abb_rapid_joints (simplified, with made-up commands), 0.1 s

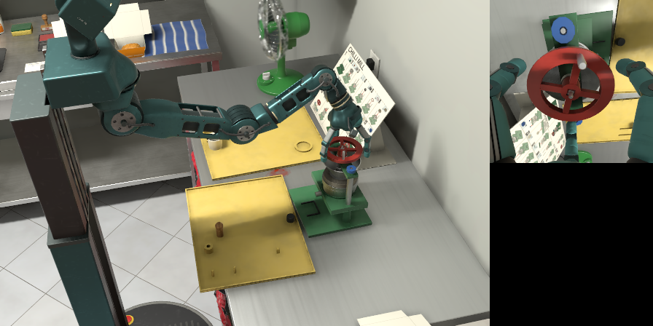R joints -7 62 57 -25 -87 -145, 697 27 251, 0 0 -100, -82 57 0, 131, tips 0 -74 153, 64 37 153, -64 37 152. Torso joints 733. Base. Camera 179 -1266 1356, 13 75 -64, 98 -20 -4
MoveAbsJ [-6.9,61.6,57.2,-25.3,-87.1,-144.6], v10, fine, tool0;
g_MoveTo 131.0;
Set_thumb [0.0,-74.2,152.6];
Set_index [63.6,36.7,152.6];
Set_middle [-64.0,36.9,152.3];
Set_torso [733.4];
Set_base [0.0,0.0,0.0];

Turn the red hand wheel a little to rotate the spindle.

MoveAbsJ [-7.0,61.7,57.1,-25.3,-87.1,-144.8], v10, fine, tool0;
g_MoveTo 127.1;
Set_thumb [0.0,-70.2,152.6];
Set_index [61.6,35.7,152.6];
Set_middle [-60.9,34.9,152.3];
